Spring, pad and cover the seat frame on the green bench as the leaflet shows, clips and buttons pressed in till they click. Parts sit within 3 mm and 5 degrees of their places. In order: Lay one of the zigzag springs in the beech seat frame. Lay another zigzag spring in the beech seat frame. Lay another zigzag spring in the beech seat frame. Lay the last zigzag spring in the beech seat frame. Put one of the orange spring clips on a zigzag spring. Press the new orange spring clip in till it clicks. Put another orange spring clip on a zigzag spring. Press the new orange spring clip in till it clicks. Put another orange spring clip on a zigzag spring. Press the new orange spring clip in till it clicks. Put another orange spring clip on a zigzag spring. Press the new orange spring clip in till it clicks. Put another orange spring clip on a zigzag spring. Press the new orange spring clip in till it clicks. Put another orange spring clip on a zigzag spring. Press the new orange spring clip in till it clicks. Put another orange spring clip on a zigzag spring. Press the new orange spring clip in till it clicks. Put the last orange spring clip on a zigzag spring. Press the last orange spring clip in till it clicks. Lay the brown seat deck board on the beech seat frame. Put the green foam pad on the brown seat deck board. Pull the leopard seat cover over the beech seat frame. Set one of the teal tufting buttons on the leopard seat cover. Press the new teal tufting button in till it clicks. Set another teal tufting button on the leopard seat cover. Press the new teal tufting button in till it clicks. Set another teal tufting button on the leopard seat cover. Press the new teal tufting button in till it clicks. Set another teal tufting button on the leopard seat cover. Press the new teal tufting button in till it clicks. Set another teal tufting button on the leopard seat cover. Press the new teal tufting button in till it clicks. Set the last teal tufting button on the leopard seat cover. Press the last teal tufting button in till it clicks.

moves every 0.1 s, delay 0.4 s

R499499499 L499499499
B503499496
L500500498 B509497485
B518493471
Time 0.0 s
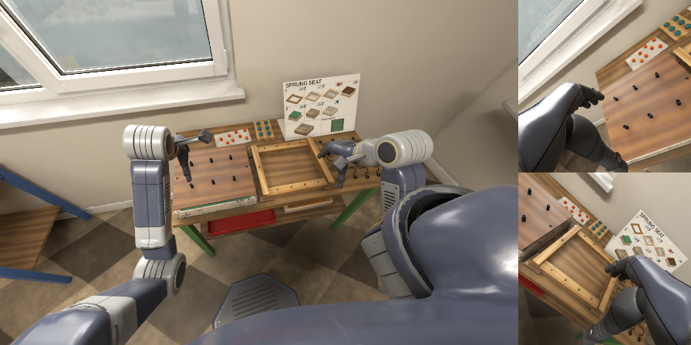C555 R558617336500600500473500596096t515488623i521606624m504606625r487607622l472604602e583623263 L447616343500600500528500404096t515512623i521394624m504394625r487393622l472396602e445622267 E483555

R501501501 L501501502 B526490458
B533486447
B538484439
B542482433
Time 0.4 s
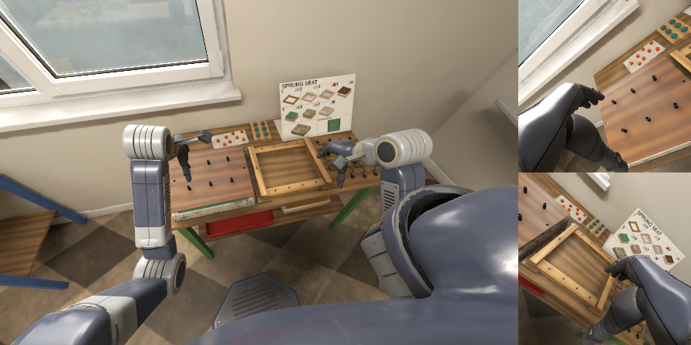C554 R558617337500600500473500596096t515488623i521606624m504606625r487607622l472604602e583623265 L447616344500600500528500404096t515512623i521394624m504394625r487393622l472396602e445622267 E483555

B543482429
B543481429
B541482432
B538484438
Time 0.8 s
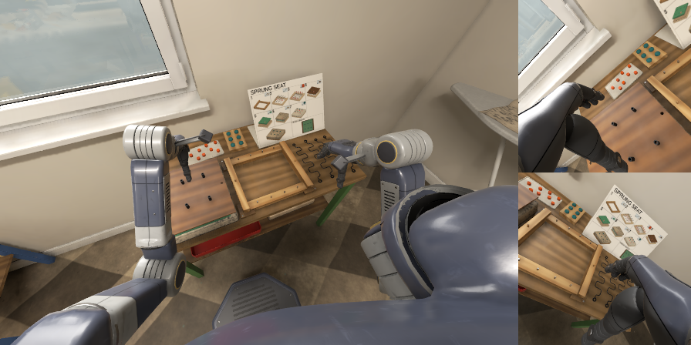C555 R558617336500600500473500596096t515488623i521606624m504606625r487607622l472604602e583623263 L447616344500600500528500404096t515512623i521394624m504394625r487393622l472396602e445622263 E483555

B532487447
B526489458
B518493471
B509497485
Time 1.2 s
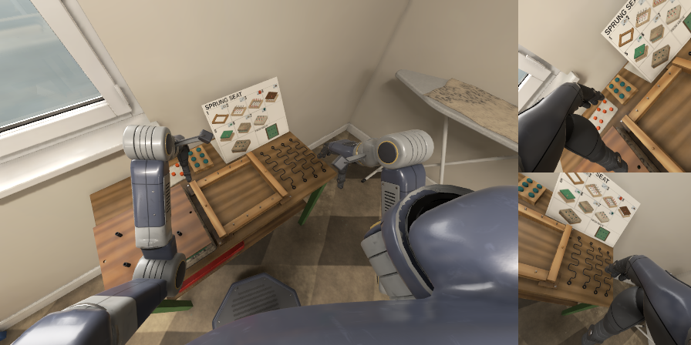C555 R558617336500600500473500596096t515488623i521606624m504606625r487607622l472604602e583623262 L447616343500600500528500404096t515512623i521394624m504394625r487393622l472396602e446622266 E483555

hold
hold
hold
hold
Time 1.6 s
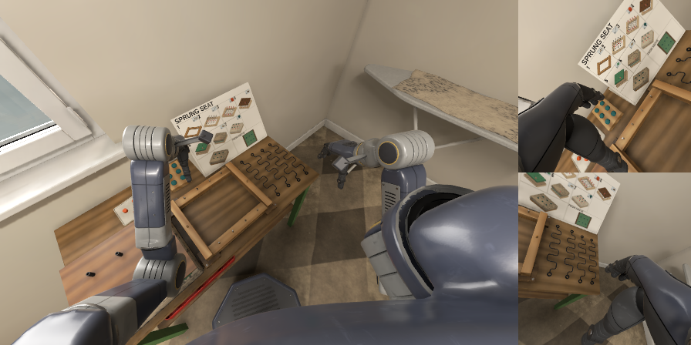C555 R558617335500600499473500596096t515488623i521606624m504606625r487607622l472604602e582623261 L447616342500600499528500404096t515512623i521394624m504394625r487393622l472396602e445622264 E483555

hold
hold
hold
hold
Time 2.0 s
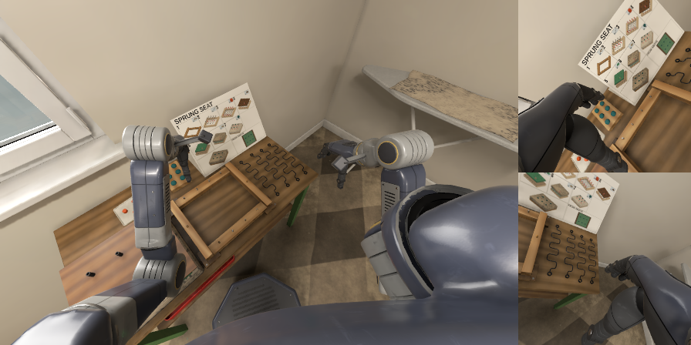C554 R558617336500600500473500596096t515488623i521606624m504606625r487607622l472604602e583623264 L447616343500600500528500404096t515512623i521394624m504394625r487393622l472396602e446622268 E483555

hold
hold
E509498
E533494
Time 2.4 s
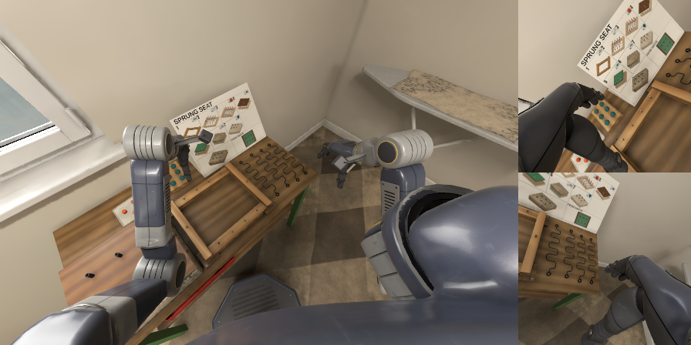C555 R558617336500600500472500596096t515488623i521606624m504606625r487607622l472604602e583623263 L447616343500600500528500404096t515512623i521394624m504394625r487393622l472396602e445622267 E483555

E564488
E588484
E594483
E578486
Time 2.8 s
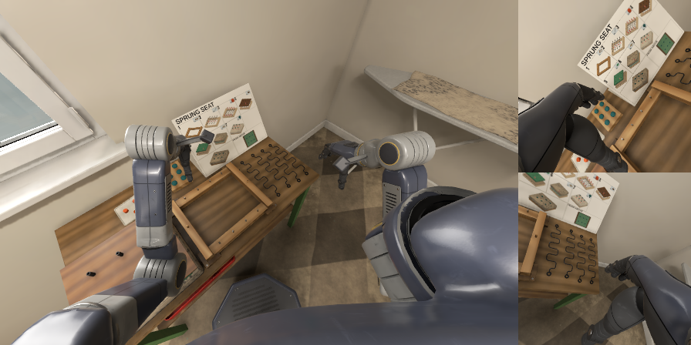C554 R560617335500600500475500597096t515488623i521606624m504606625r487607622l472604602e584623261 L449616344500600500526500403096t515512623i521394624m504394625r487393622l472396602e446622268 E484555

hold
hold
hold
hold
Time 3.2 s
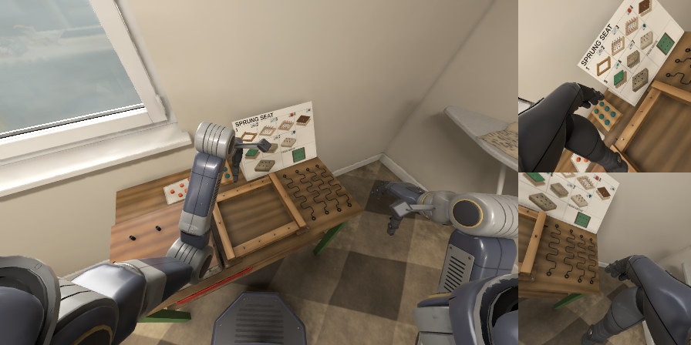C551 R592618306500600500510500599096t515488623i521606624m504606625r487607622l472604602e588624229 L491617355500600500490500400096t515512623i521394624m504394625r487393622l472396602e462623284 E505551

hold
hold
hold
hold
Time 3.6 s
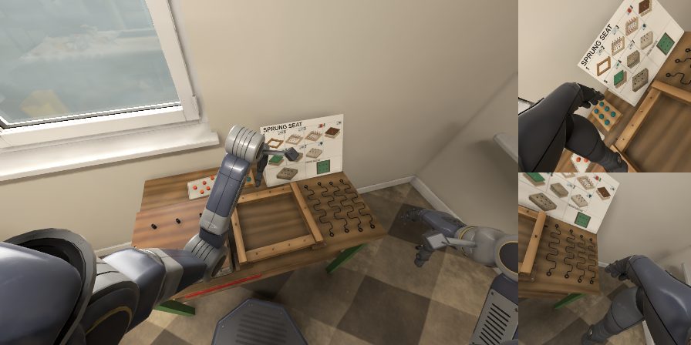C549 R600619295500600500521500598096t515488623i521606624m504606625r487607622l472604602e587624219 L505618355500600500479500402096t515512623i521394624m504394625r487393622l472396602e468624288 E511550

Rr500497501
Ri501500500m501500500r500476499l501488505
Ri502500500m502500500r501442481l505457504
Ri502500500r502441455l507438480
Rr503464451l505452456
Rl503480459
hold
Rr500500497l500501492
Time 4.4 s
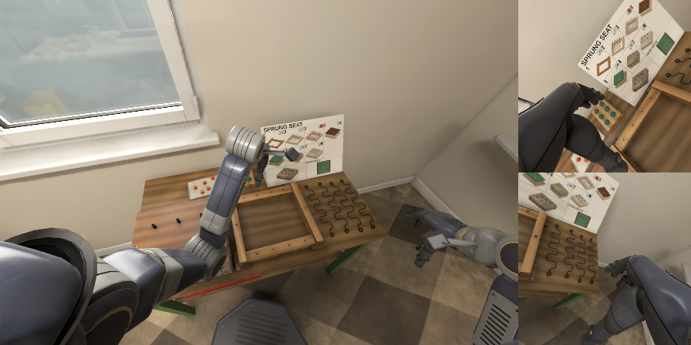C549 R600619295500600500521500598096t515488623i522605624m505606625r487575619l474586609e587624219 L505618355500600500479500402096t515512623i521394624m504394625r487393622l472396602e468624288 E511550

Rr500500498
Rr500500498 Li499500500m500510500r500504501
Rr500500498l500500499 Li497500500m500534493r500524499l501512505
Rr500500498 Li495500500m501554471r501557481l505543504
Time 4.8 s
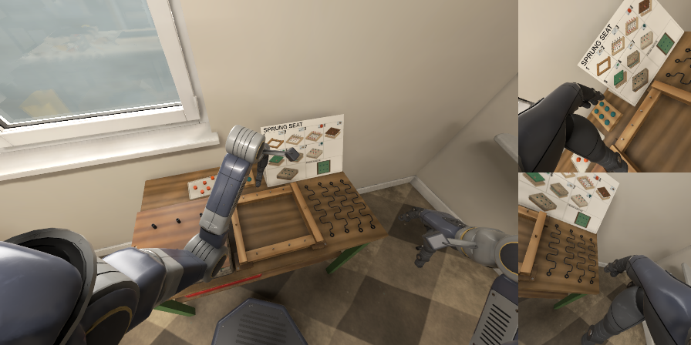C549 R600619295500600500521500598096t515488623i523606624m506606625r490539571l479538564e587624219 L505618355500600500479500402096t515512623i521394624m504394625r487393622l472396602e468624288 E511550

Li495500500m502548457r502559455l507562480
Lm502525463r502536452l505548456
Rr500501499 Lr501510469l502520460
Lm500502493l500501479
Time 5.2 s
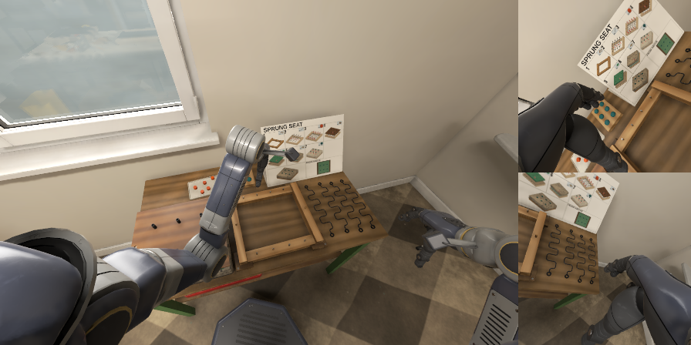C549 R600619295500600500521500598096t515488623i523606624m506606625r490539568l478539560e587624219 L505618355500600500479500402096t515512623i520394624m504409624r487402623l472399604e468624288 E511550

Lm500501495l501500494
Lm500500496r501500498l501500498
Lr501500498l501500498
Lr500500498
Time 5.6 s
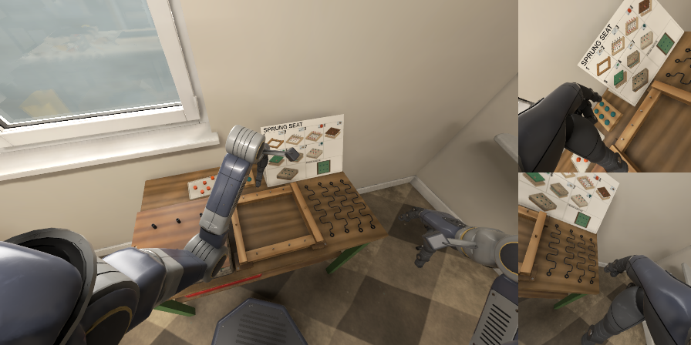C549 R600619295500600500521500598096t515488623i523606624m506606625r490540567l478539560e587624219 L505618355500600500479500402072t515512623i515395624m506456580r489460573l478462568e468624288 E511550

Lr500500498l500500498
L499498500r500500498
L500494503502500499500l500500499
L500490506503501497500r500499499e496497508
L500485510504501496500e492495513
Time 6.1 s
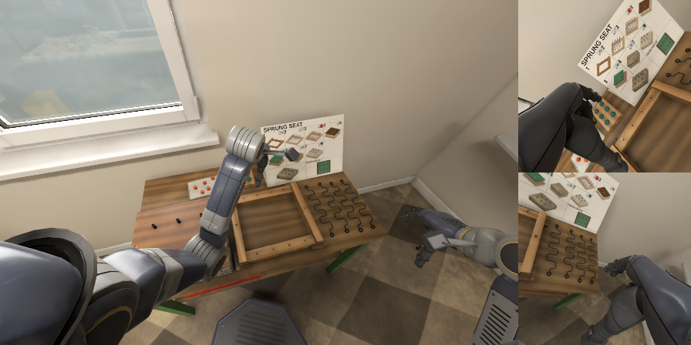C549 R600619295500600500521500598096t515488623i523606624m506606625r490540566l478539560e587624219 L505618355500600500479500402072t515512623i515395624m506456575r490461568l479461561e468624288 E511550

L500480513506501496500e490492516
L499476515507502496500e487491518
L498473517508502495500e484489521
L496471518508502495500e479487523
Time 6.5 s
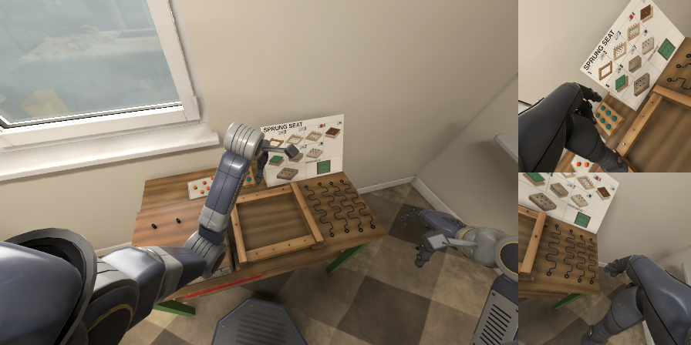C549 R600619295500600500521500598096t515488623i523606624m506606625r490540566l478539560e587624219 L506614357503600503478503402072t515512623i515395624m506456575r490460566l479461560e467623290 E511550

L493470517508503496500e474484523
L489471516508503497500e468483522
L486474515508503498500e463481520
L483479514506502499500e459479516
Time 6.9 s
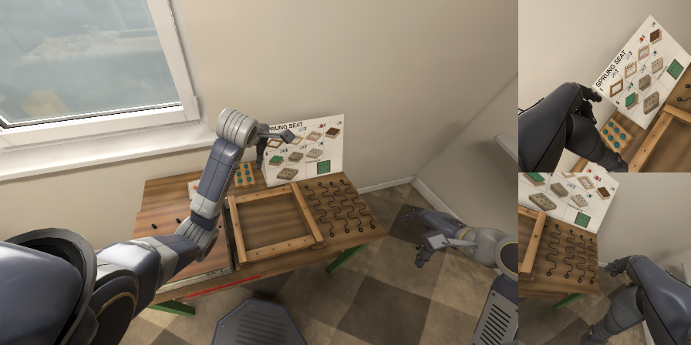C549 R600619295500600500521500598096t515488623i523606624m506606625r490540566l478539560e587624219 L506605364509599512476514404072t515512623i515395624m506456575r490460566l479461560e462619298 E511550

L479485512504501500500e455477512
L474491509502501502500e452476507
L470498507500500503500e450474502
L466504505498499503500e450472497
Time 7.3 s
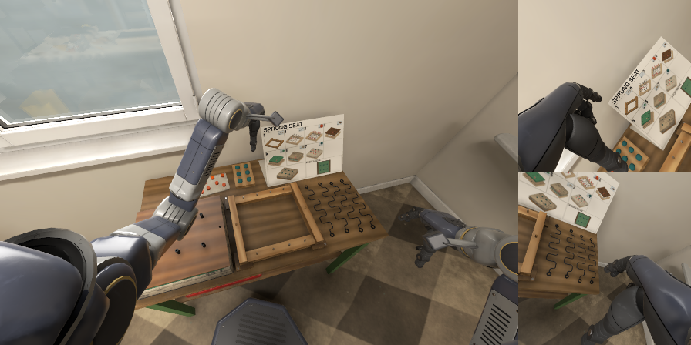C549 R600619295500600500521500598096t515488623i523606624m506606625r490540566l478539560e587624219 L503592372513596523473526407072t515512623i515395624m506456575r490460566l479461560e448611308 E511550

L462510503496497503500e451473491
L459515500494496503500e454473486
L457518497493495503500e458474482
L456519495492494503500e463475480
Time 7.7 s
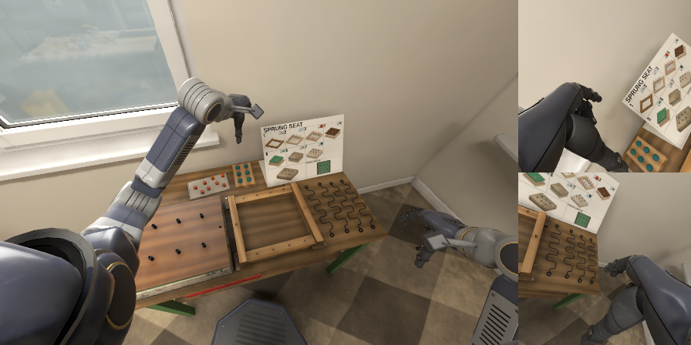C549 R600619295500600500521500598096t515488623i523606624m506606625r490540566l478539560e587624219 L490589378510596526471528408072t515512623i515395624m506456575r490460566l479461560e427600312 E511550

L457520492491493502500e468476479
L459519490492492501500e472478478
L463517490493493501500e477482479
L469515490493494501500e483484483
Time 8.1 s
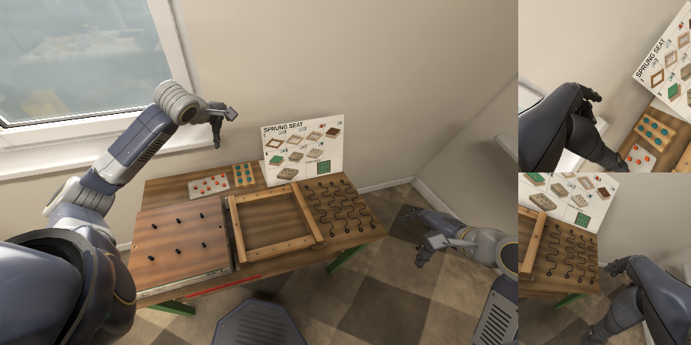C549 R600619295500600500521500598096t515488623i523606624m506606625r490540566l478539560e588624219 L472597378504598518477518404072t515512623i515395624m506456575r490460566l479461560e406588306 E511550

L475512490494494501500e487487486
L482508492496496500500e491489490
L490504495498498500500e495494494
L496501498499499500500
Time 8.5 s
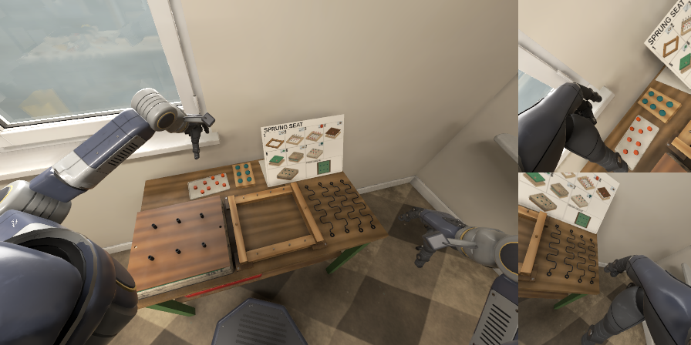C549 R600619295500600500521500598096t515488623i523606624m506606625r490540566l478539560e588624219 L454605374501600506487506401072t515512623i515395624m506456575r490460566l479461560e393579296 E511550

hold
hold
hold
hold
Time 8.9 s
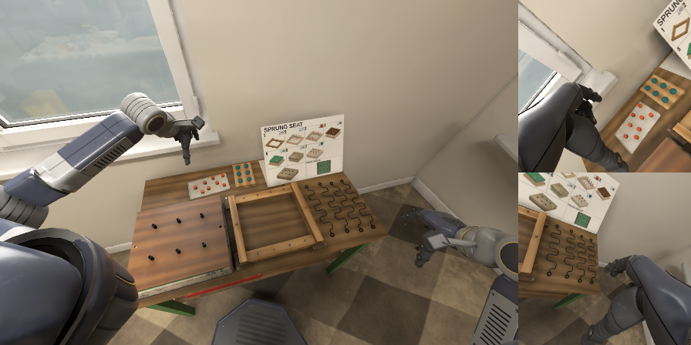C549 R600619295500600500521500598096t515488623i523606624m506606625r490540566l478539560e588624219 L447609371500600500493500400072t515512623i515395624m506456575r490460566l479461560e389574291 E511550

L500499498
L500498497
hold
hold
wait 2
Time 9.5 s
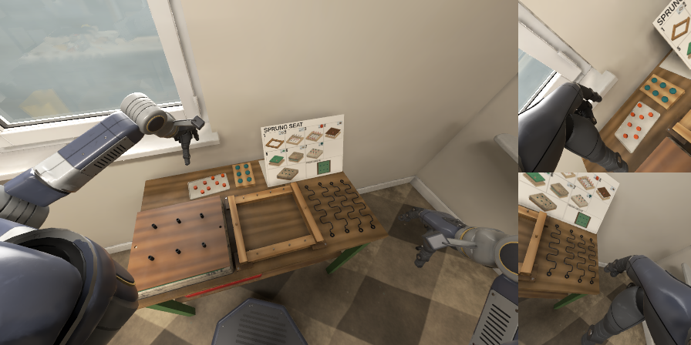C549 R600619295500600500521500598096t515488623i523606624m506606625r490540566l478539560e588624219 L447609371500600500493500400072t515512623i515395624m506456575r490460566l479461560e389574291 E511550

R500500500
R499501503500499500500
R498503510500496501500
R495505519499493501500e518492506
R492508529499491501500e525487509
R489511536499489502500e527485515
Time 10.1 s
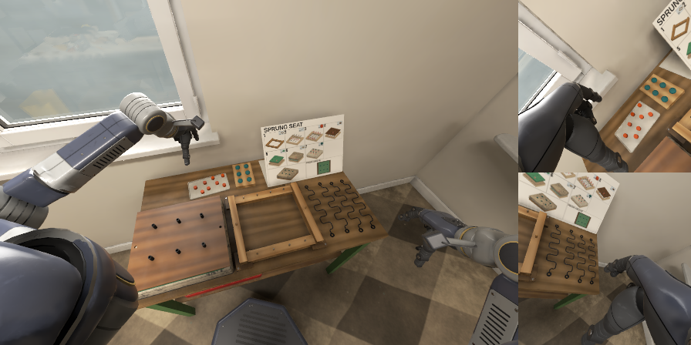C549 R600619296500600500521500598096t515488623i523606624m506606625r490540566l478539560e588624219 L447608371500600500493500400072t515512623i515395624m506456575r490460566l479461560e389574291 E511550

R485512541499488502500e529482522
R481513546499487502500e530478529
R478514549499488501500e528475535
R476514550499489501500e524473540
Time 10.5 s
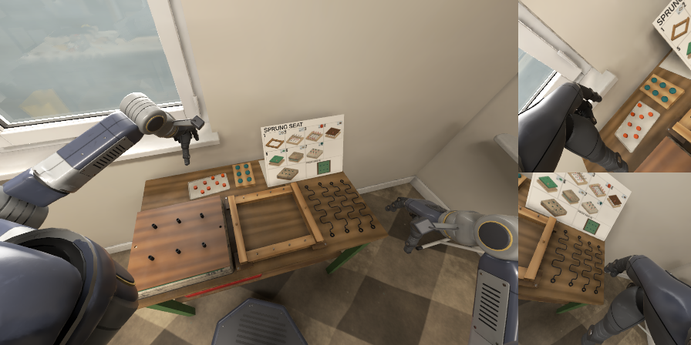C549 R597622306498600498510502600096t515488623i523606624m506606625r490540566l478539560e595621222 L447608371500600500493500400072t515512623i515395624m506456575r490460566l479461560e389574291 E511550

R475512550500490500500e520471543
R475508549502492499500e514470545
R476504547503494499500e508471544
R477501543503495499500e502473541
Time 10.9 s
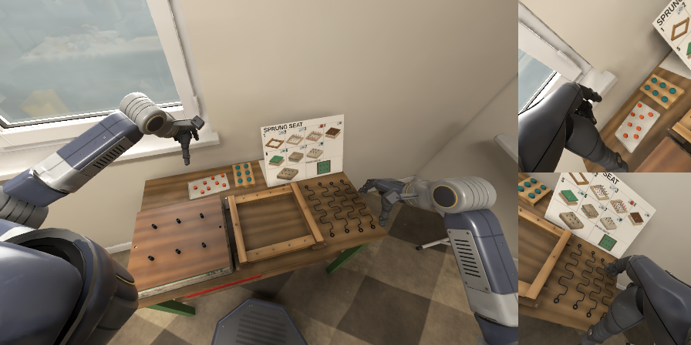C549 R590627325497600494493505600096t515488623i523606624m506606625r490540566l478539560e608611234 L447608371500600500493500400072t515512623i515395624m506456575r490460566l479461560e389574291 E511550

R480498538504496499500e498476536
R483496531504498499500e497480528
R488496522504499500500e496485521
R493496513503499500500e497491513
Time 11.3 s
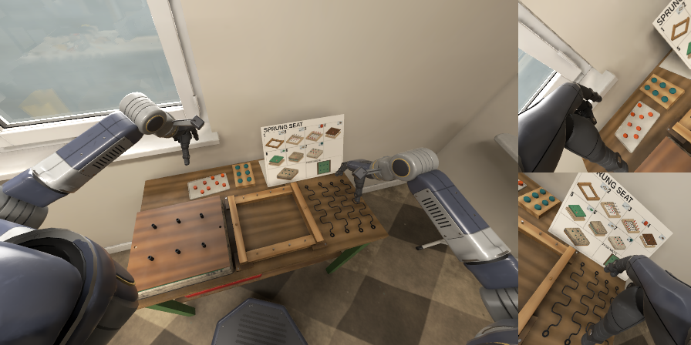C549 R579631349498600494479505598096t515488623i523606624m506606625r490540566l478539560e615597254 L447608370500600500493500400072t515512623i515395624m506456575r490460566l479461560e388574291 E511550

R497498505
R499499500
hold
hold
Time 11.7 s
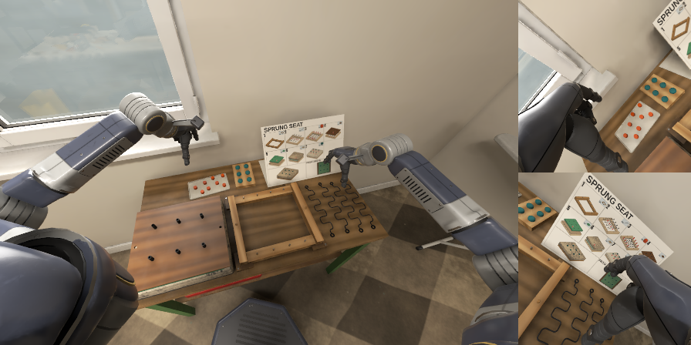C549 R573630362500600499476501597096t515488623i523606624m506606625r490540566l478539560e615588267 L447608370500600500493500400072t515512623i515395624m506456575r490460566l479461560e389574290 E511550

hold
hold
hold
R501499497
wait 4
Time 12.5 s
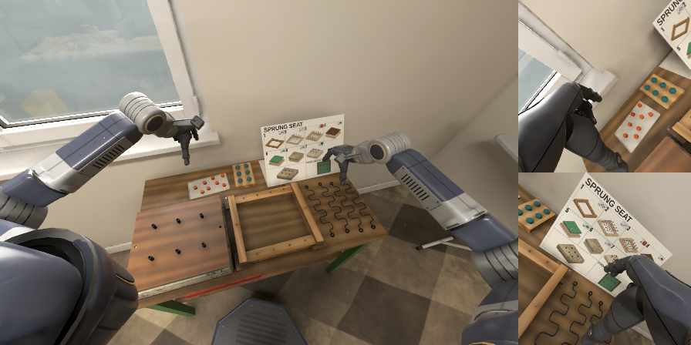C549 R572630363500600500476500597096t515488623i523606624m506606625r490540566l478539560e614587268 L447608370500600500493500400072t515512623i515395624m506456575r490460566l479461560e389574291 E511550

R500500499 L500501499
R500504499e499503502 L500504499e501503502
R500510499e499509502 L500509499e501509502
R500515499e499516501 L500515499e501516502
R500520499e499520501 L501520499e501520502
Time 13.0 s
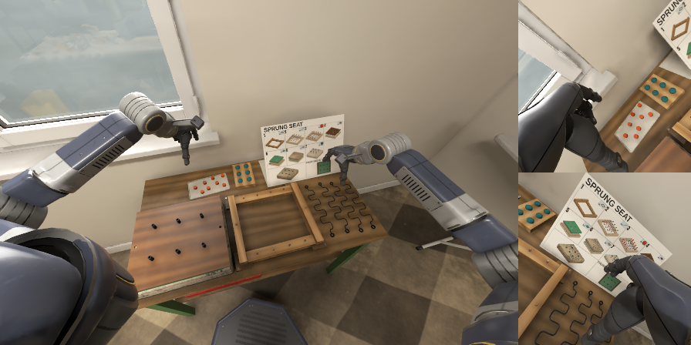C549 R572630363500600500476500597096t515488623i523606624m506606625r490540566l478539560e614587268 L447608370500600500493500400072t515512623i515395624m506456575r490460566l479461560e389574291 E511550

R500524499e499523501 L501524498e501523501
R500525499e499523500 L500525498e501524501
R500521499e499522501 L500522499e501522501
R501518499e499520501 L500519499e501520502
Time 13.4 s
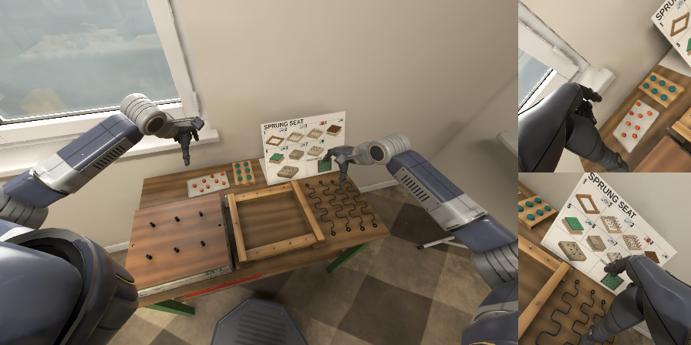C549 R572630363500600500476500597096t515488623i523606624m506606625r490540566l478539560e614588268 L447609371500600500493500400072t515512623i515395624m506456575r490460566l479461560e389574291 E511550

R500519498e499520501 L500518499e501520502
R500520498e499520501 L500519499e501520502
R500518499e500519501 L500518499e501519502
R500518499e500519502 L500518499e501519502
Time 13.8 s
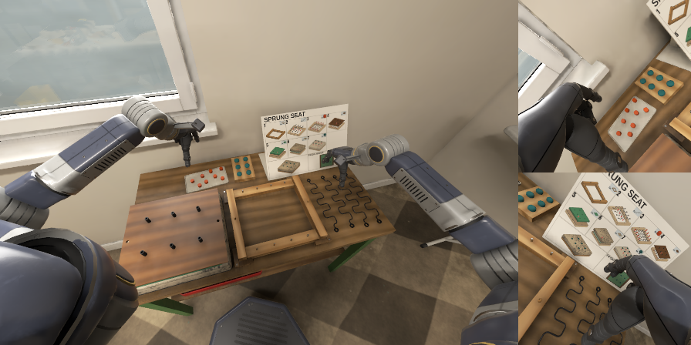C549 R572631363500600500476500597096t515488623i523606624m506606625r490540566l478539560e614587268 L447610370500600500493500400072t515512623i515395624m506456575r490460566l479461560e389574290 E511550

R500520499e499521501 L500520499e501521502
R500520499e499521501 L501520498e501521502
R501520499e499521501 L501520498e501521502
R501519499e499520501 L500519499e501520502
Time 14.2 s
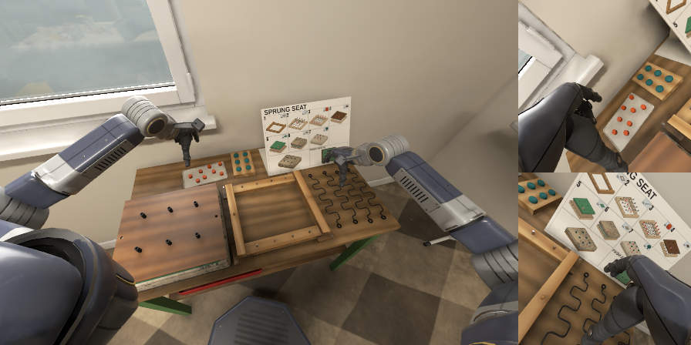C549 R572631363500600500476500597096t515488623i523606624m506606625r490540566l478539560e614587268 L447610371500600500493500400072t515512623i515395624m506456575r490460566l479461560e389574290 E511550

R500519499e499519501 L500519499e501519502
R500519499e499519501 L500518499e501519502
R500517499e500518501 L500517499e501518502
R500513499e501516502 L500513499e500516503
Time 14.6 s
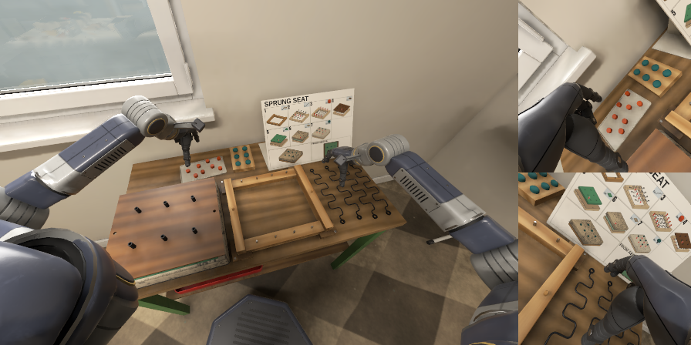C549 R572631363500600500476500597096t515488623i523606624m506606625r490540566l478539560e614587268 L447610370500600500493500400072t515512623i515395624m506456575r490460566l479461560e389574290 E511550

R500507499e501511502 L500507499e502510503
hold
hold
hold
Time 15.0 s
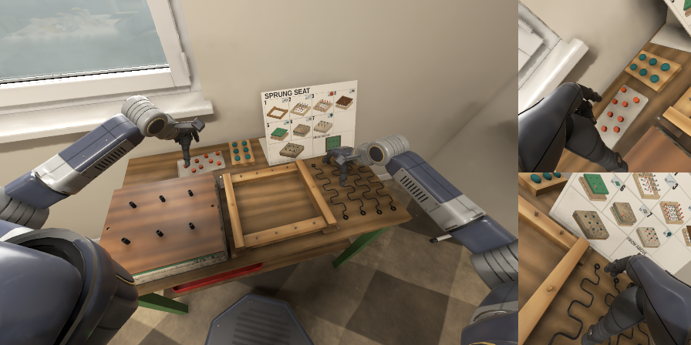C549 R572631363500600500476500597096t515488623i523606624m506606625r490540566l478539560e614587268 L447610371500600500493500400072t515512623i515395624m506456575r490460566l479461560e389574290 E511550

hold
hold
hold
hold
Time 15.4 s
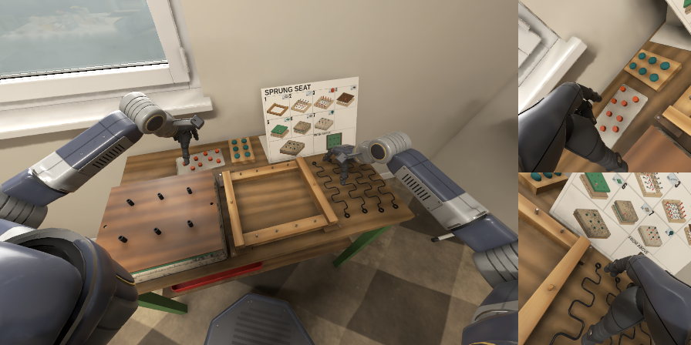C549 R572629363500600500476500597096t515488623i523606624m506606625r490540566l478539560e614587268 L447608371500600500493500400072t515512623i515395624m506456575r490460566l479461560e389574291 E511550

hold
R500508499t500507501i500489501m500492500 Lt500493502i500513502
R500516499t500512501i500485501m500488500 L501500499t500488502i500518502
R499517499t500512501m500488500 Lt500489501i500515501
R499515500t500505500m500495500 L500500499t500489500i500511500
R500509500t500504500m500495500 Lt500491500i500511500
Rt500509501i500495501r500500499l501500499 Lt500490500i500511500
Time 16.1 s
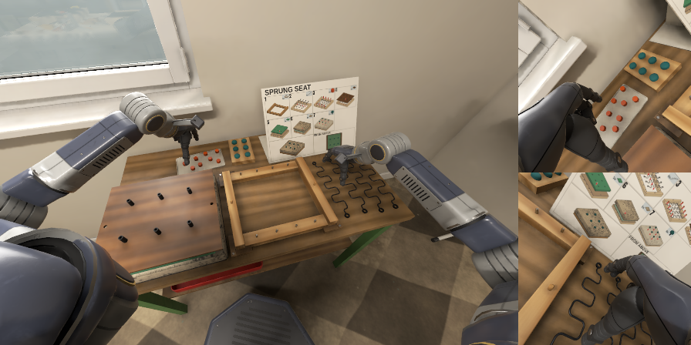C549 R572631363500600500476500597096t515490624i523602625m506604625r490540566l478539560e614588268 L447608371500600500493500400069t515511623i515398625m506456575r490460566l479461560e389574291 E511550

Rt500503500i501500500r499500500l501500500 Lt500490500i500511500
Rr499500500 Lt500491500i500511500
Rr500500501 Lt500492500i500506500
Rr501500500 Lt500491500i500505500
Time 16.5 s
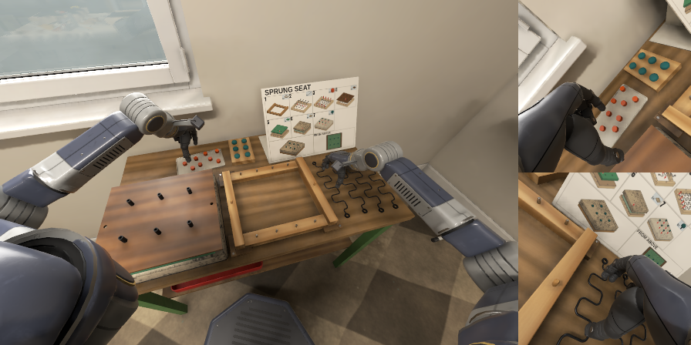C549 R572637363500600500476500597076t515501624i523591625m506593625r490540566l478539560e613591268 L447609371500600500493500400044t515496625i515418626m506456575r490460566l479461560e389574291 E511550

Lt500489500
Lt500492498i501511497m500500499r500500499l500500499
Lt500498499i500501499m500500499
R500502499 Lt500499500m500500501
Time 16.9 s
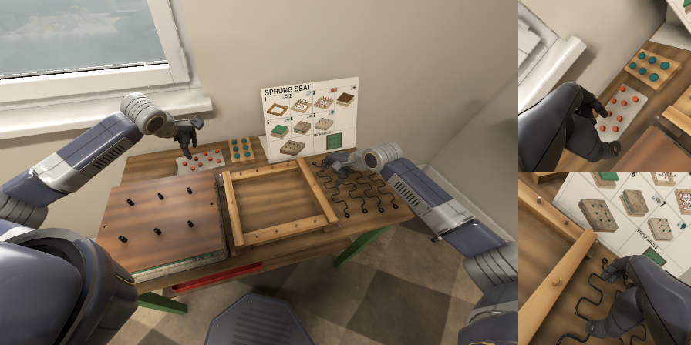C549 R572637363500600500476500597071t515504624i524590625m506590625r490540566l479539560e613591268 L447609371500600500493500400026t515484625i515430626m506456575r490460566l479461560e389574291 E511550

R500509499 Li499495501m500500501
R500516499 Lr500500501
R500517499 Lt500499500
R500515499e498503500
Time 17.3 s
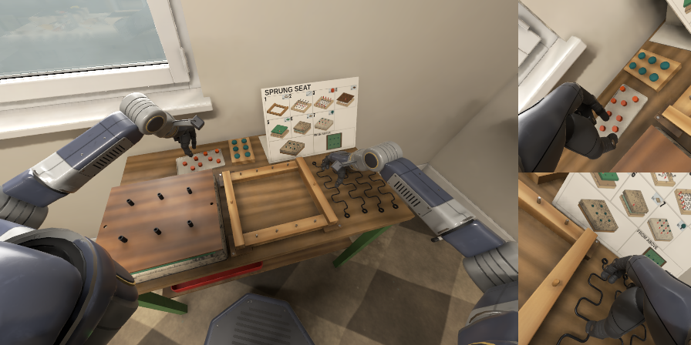C549 R572637363500600500476500597072t515504624i524591625m506590625r491540566l479539560e613591268 L447609371500600500493500400013t515475624i516438624m506456574r490460566l479461559e389574291 E511550

R500512499
R500508499
R500504499
hold
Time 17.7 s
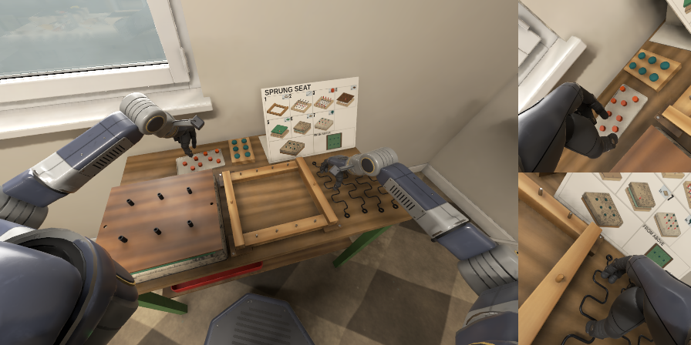C549 R572642363500600500476500597072t515504624i524591625m506590625r491540566l479539560e611594267 L447609371500600500493500400015t515474625i515433625m506456575r490460566l479461559e389574291 E511550

hold
Rt500502500i500498500m501498500
Rt500505500i500495500m501495500
Rt500505500i500495500m500495500
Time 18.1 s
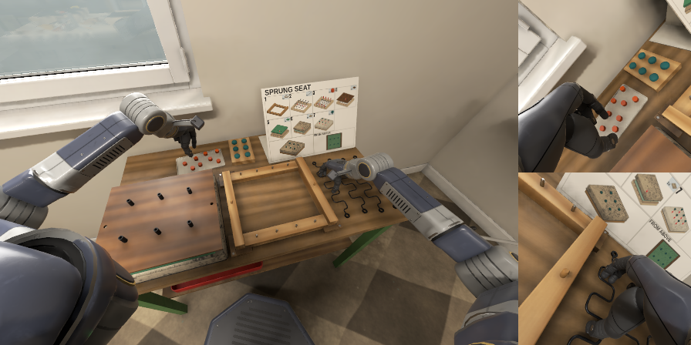C549 R572647363500600500476500597072t515504624i524591625m506590625r491540566l479539560e611595267 L447609371500600500493500400015t515474624i515433625m506456575r490460566l479461559e389574291 E511550

Rt500505500i500495500m500495500
Rt500501500i500499500m500499500
Rt500505500i499497500m500498500r499500499l500500499
R500499499t500507500i499497500m500497499r500500497l500500497
R500495499t500508500i500496500m500496499r500500497
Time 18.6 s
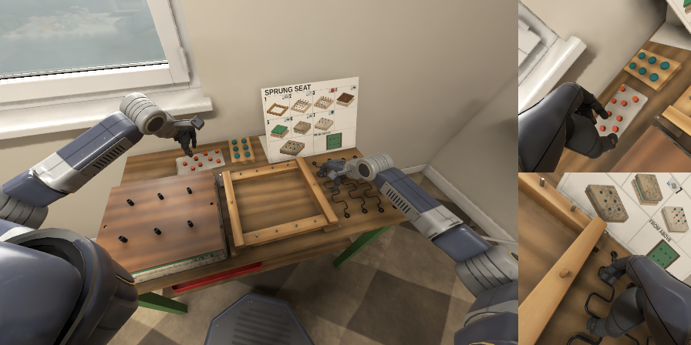C549 R572647363500600500476500597064t515508624i524586625m507586625r491540566l479539560e611595267 L447609371500600500493500400015t515474624i515433625m506456575r490460566l479461559e389574291 E511550

R500488499i500496500r500500497l501500497
R500477499m500496500r500500497l501501497
R500466499i500496500r500500497
R491464496r500500497l500500498
R479471493l500500498e502487508
R466483490e497492511
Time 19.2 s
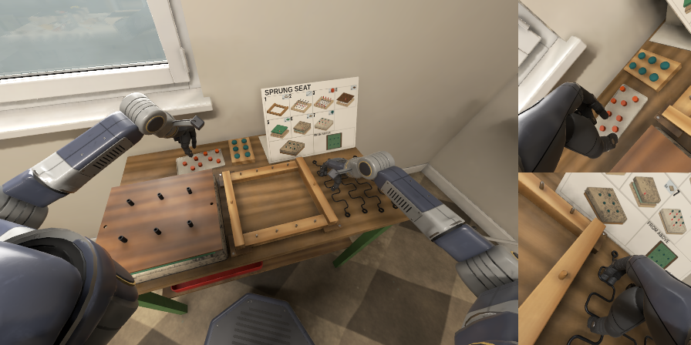C549 R572645363500600500476500597059t515510624i524584625m506584625r490540563l479539557e611594267 L447609371500600500493500400015t515474624i515433625m506456575r490460566l479461559e389574291 E511550

R455493487r499501499l500501499e491499514
R450499486e486503516
R449500485e483503518
R449500485t501507500r500501499l500501499e481503520
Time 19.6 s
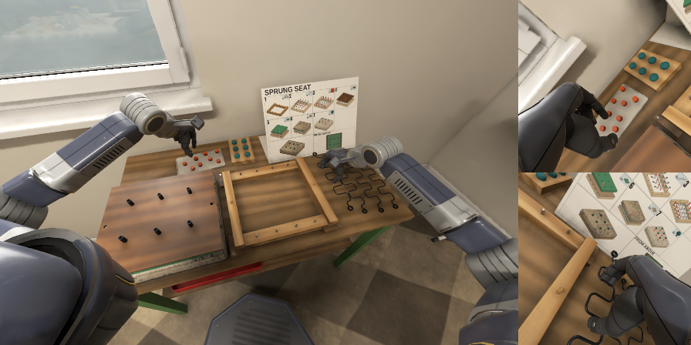C549 R567631362500600500476500597059t515510625i524584625m507584625r491540559l479540554e613589269 L447609371500600500493500400015t515474624i515433625m506456575r490460566l479461559e388574291 E511550

R449499485e478503522
R450499485500501500500e475502522
R450499485e472500523
R449500485
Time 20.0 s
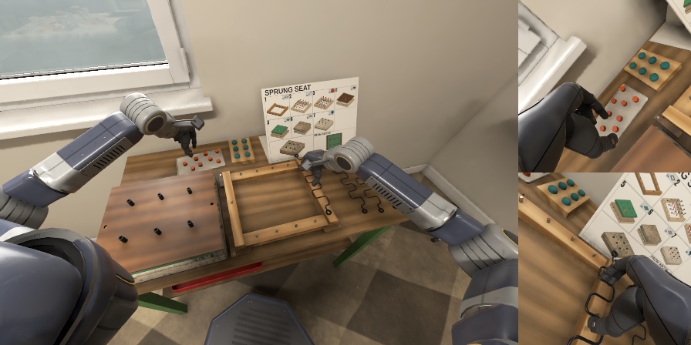C549 R549630358500600500476500597059t515510625i524584625m507584625r490541559l479541553e608589276 L447609371500600500493500400015t515474624i515433625m506456575r490460566l479461559e389574291 E511550

R450500486
R452500486
R454501486e465498517
R463506488e471499512
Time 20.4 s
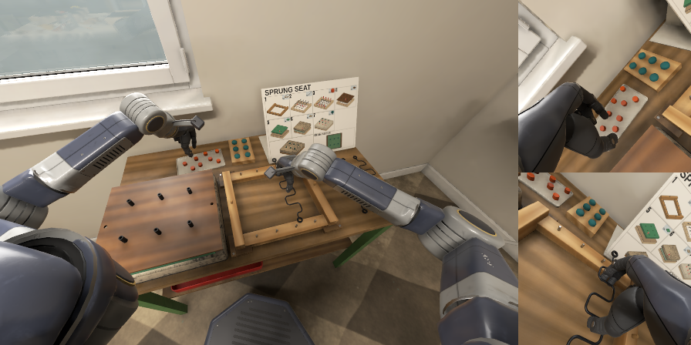C549 R523630351500600500477500597059t515510625i524584625m507584625r490541558l478541552e597590286 L447609371500600500493500400015t515474624i515433625m506456575r490460566l479461559e389574291 E511550

R474510492e479503506
R486513495e488506501
R495513497e495506498
R500509499e499504498
